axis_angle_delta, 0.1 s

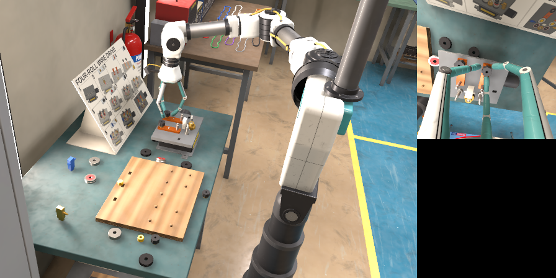R 522 -371 99, 0 0 -100, -21 -98 0, 31, tips 0 -22 200, 19 11 199, -19 11 199. Camera 86 879 918, 17 -80 -57, -95 -29 12

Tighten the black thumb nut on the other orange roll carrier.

position: 0.0 0.0 0.0; rotation: 0.00 0.00 1.00 34.5; thumb: 0.0 0.0 0.0; index: -0.1 0.0 0.0; middle: 0.0 -0.1 0.0
